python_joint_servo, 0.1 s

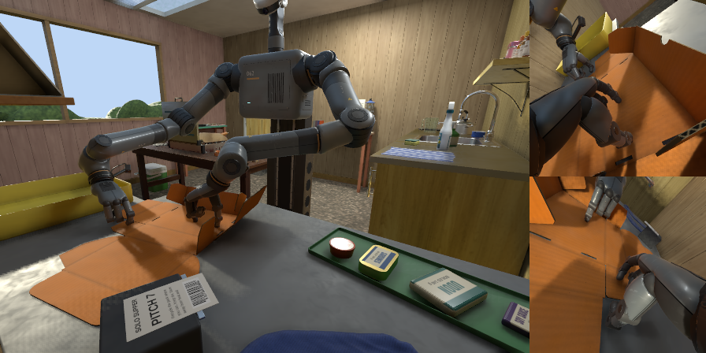R joints 40 24 -20 50 77 -71 -79, 636 -183 3, 3 12 -99, 21 97 12, 27, tips 17 16 108, 27 76 109, 6 44 75, -13 41 67. L joints 35 41 -58 98 66 -48 -26, 511 33 18, 1 0 -100, -24 97 -1, 41, tips 17 -7 123, 27 -85 125, 6 -44 73, -13 -40 65. Torso joints 722. Base. Camera 964 526 339, -82 -51 -27, -53 85 1
right.servo_j([0.701, 0.411, -0.346, 0.866, 1.352, -1.238, -1.370])
right.gripper.move(0.027)
right.move_thumb(0.017, 0.016, 0.108)
right.move_index(0.027, 0.076, 0.109)
right.move_middle(0.006, 0.044, 0.075)
right.move_ring(-0.013, 0.041, 0.067)
left.servo_j([0.608, 0.707, -1.020, 1.708, 1.161, -0.840, -0.457])
left.gripper.move(0.041)
left.move_thumb(0.017, -0.007, 0.123)
left.move_index(0.027, -0.085, 0.125)
left.move_middle(0.006, -0.044, 0.073)
left.move_ring(-0.013, -0.040, 0.065)
torso.move(0.722)
base.move(0.000, 0.000, 0.000)

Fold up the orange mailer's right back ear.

right.servo_j([0.712, 0.398, -0.349, 0.848, 1.352, -1.232, -1.372])
right.move_thumb(0.017, 0.017, 0.108)
right.move_ring(-0.013, 0.040, 0.067)
left.servo_j([0.593, 0.695, -1.028, 1.665, 1.179, -0.813, -0.501])
left.gripper.move(0.047)
left.move_thumb(0.017, -0.003, 0.123)
left.move_index(0.028, -0.089, 0.125)
left.move_ring(-0.013, -0.040, 0.064)
torso.move(0.721)
